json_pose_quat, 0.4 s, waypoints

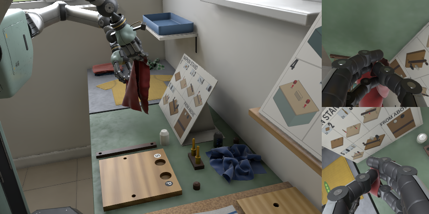R 568 68 350, 44 23 -87, -26 -89 -37, 0, tips 0 -6 145, 23 -4 144, 0 9 150, -23 -4 144. L 486 277 180, 19 -56 -81, 95 32 0, 0, tips 0 4 145, 23 2 144, 0 -12 148, -23 5 144. Base. Camera 561 -1077 662, 6 90 -43, 99 -9 -6
{"right": {"position": [0.568, 0.068, 0.350], "rotation": [0.156, -0.951, 0.170, -0.206], "gripper": 0.000, "thumb": [0.000, -0.006, 0.145], "index": [0.023, -0.004, 0.144], "middle": [0.000, 0.009, 0.150], "ring": [-0.023, -0.004, 0.144]}, "left": {"position": [0.486, 0.277, 0.180], "rotation": [0.252, 0.555, 0.771, -0.182], "gripper": 0.000, "thumb": [0.000, 0.004, 0.145], "index": [0.023, 0.002, 0.144], "middle": [0.000, -0.012, 0.148], "ring": [-0.023, 0.005, 0.144]}, "base": [0.000, 0.000, 0.000]}

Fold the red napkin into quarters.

{"right": {"position": [0.567, 0.067, 0.355], "rotation": [0.153, -0.950, 0.188, -0.200], "thumb": [0.000, 0.006, 0.139], "index": [0.023, -0.003, 0.145], "middle": [0.000, -0.005, 0.144], "ring": [-0.023, -0.005, 0.144]}, "left": {"position": [0.488, 0.271, 0.177], "thumb": [0.000, -0.007, 0.139], "middle": [0.000, -0.001, 0.144]}}
